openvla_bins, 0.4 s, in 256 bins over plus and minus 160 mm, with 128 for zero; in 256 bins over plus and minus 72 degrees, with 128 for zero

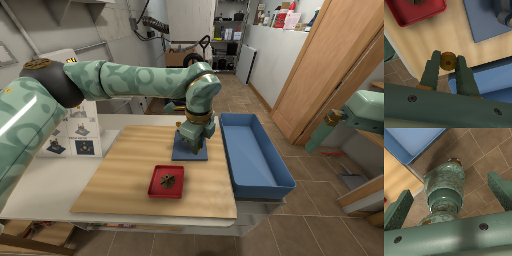R 310 57 254, 0 76 65, 88 31 -36, 110. L 17 63 417, 0 75 66, 56 -55 62, 22. Camera 494, 0 -76 -65

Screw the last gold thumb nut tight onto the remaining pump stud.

128 128 128 128 128 128 255 128 84 158 128 71 77 41
